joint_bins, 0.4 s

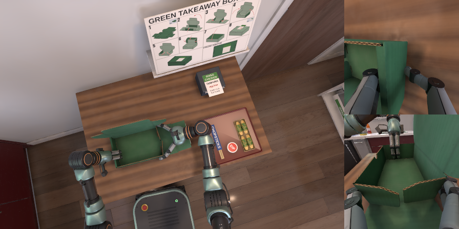R joints 23 9 66 77 -94 -3, 534 -91 43, -2 93 -36, 100 3 0, 126, tips 0 -84 139, 12 83 141, -12 81 142. L joints 18 -5 94 18 -110 -80, 504 117 20, 1 -38 -92, -4 92 -38, 4, tips 0 12 143, 12 -9 145, -12 -9 145. Torso joints 753. Base. Camera 418 -143 1147, 21 -4 -98, -20 -98 0

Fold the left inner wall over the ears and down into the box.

128 128 128 128 128 128 255 128 130 129 128 126 129 128 126 129 126 144 123 169 139 134 0 128 128 128 128 129 127 128 128 128 128 128 128 128
